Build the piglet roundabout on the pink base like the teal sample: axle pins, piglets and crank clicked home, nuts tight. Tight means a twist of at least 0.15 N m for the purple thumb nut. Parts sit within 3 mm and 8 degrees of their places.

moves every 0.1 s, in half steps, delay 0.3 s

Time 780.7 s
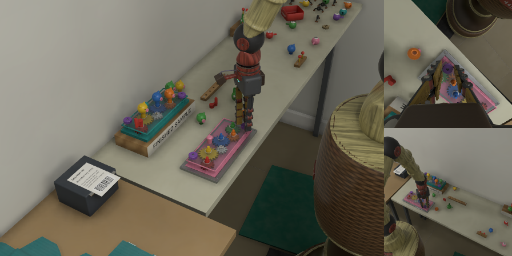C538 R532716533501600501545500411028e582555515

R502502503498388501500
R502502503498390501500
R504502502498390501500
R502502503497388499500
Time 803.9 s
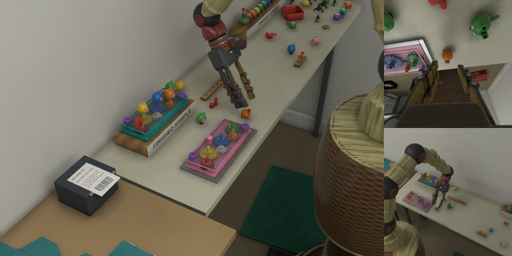C538 R533711557541586468562500578046e566575541

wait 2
R502512503500508500500
R501524504500516500500
R502538503500514500500
R502542503
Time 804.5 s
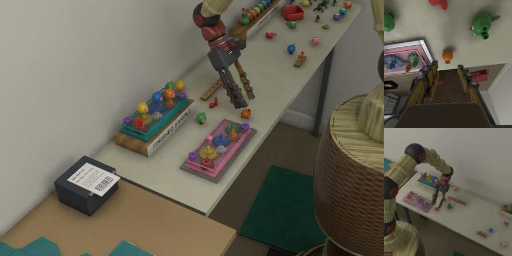C538 R533712557540586467563500577046e566575542

R503542501
R501536502
R503524501
R504510502
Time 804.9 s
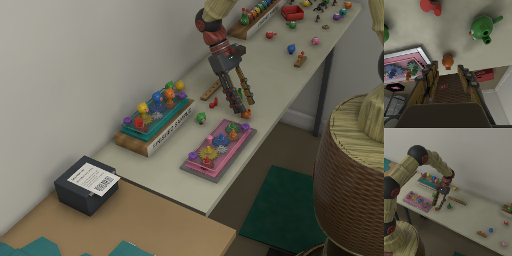C538 R533719558538585465568500573046e564580545

hold
R504502502499500503476
hold
hold
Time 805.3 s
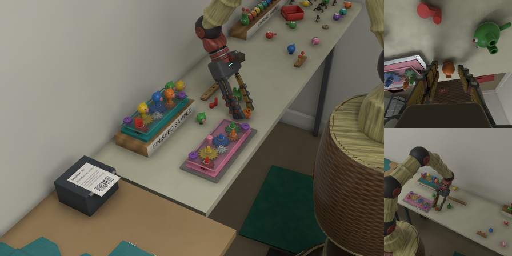C538 R533722557538586465568500573046e563582545

hold
hold
hold
hold
